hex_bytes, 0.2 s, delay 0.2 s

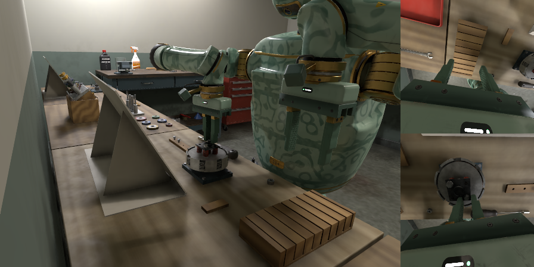R 36 244 711, 1 100 -1, -67 2 74, 19. L 190 164 420, -1 100 0, -52 0 86, 60. Base. Camera 342, 1 31 95, 100 -2 0

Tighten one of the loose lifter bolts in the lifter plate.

80F82A7FA7F280841AC87800800800800800800742800800800
